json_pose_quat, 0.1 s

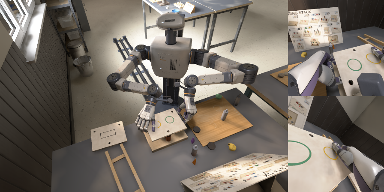R 663 -26 68, 39 -5 -92, 91 -12 39, 0, tips 65 95 80, 23 81 105, 5 84 111, -13 79 106, -32 69 91. L 575 146 96, 33 -41 -85, -80 -60 -2, 29, tips 15 -17 124, 14 -77 125, 6 -44 74, -10 -40 66, -21 -39 59. Base. Camera 1163 163 878, -66 -25 -71, -27 96 -8
{"right": {"position": [0.663, -0.026, 0.068], "rotation": [0.150, 0.737, 0.646, 0.133], "gripper": 0.000, "thumb": [0.065, 0.095, 0.080], "index": [0.023, 0.081, 0.105], "middle": [0.005, 0.084, 0.111], "ring": [-0.013, 0.079, 0.106], "little": [-0.032, 0.069, 0.091]}, "left": {"position": [0.575, 0.146, 0.096], "rotation": [0.115, 0.860, -0.430, 0.249], "gripper": 0.029, "thumb": [0.015, -0.017, 0.124], "index": [0.014, -0.077, 0.125], "middle": [0.006, -0.044, 0.074], "ring": [-0.010, -0.040, 0.066], "little": [-0.021, -0.039, 0.059]}, "base": [0.000, 0.000, 0.000]}

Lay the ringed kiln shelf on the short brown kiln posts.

{"right": {"position": [0.659, -0.020, 0.071], "rotation": [0.155, 0.728, 0.653, 0.136], "thumb": [0.064, 0.096, 0.080], "index": [0.025, 0.076, 0.103], "ring": [-0.014, 0.078, 0.106], "little": [-0.031, 0.069, 0.091]}, "left": {"position": [0.575, 0.143, 0.098], "rotation": [0.115, 0.860, -0.429, 0.251], "gripper": 0.027, "thumb": [0.024, -0.019, 0.125], "index": [0.015, -0.076, 0.126], "ring": [-0.010, -0.041, 0.066]}}
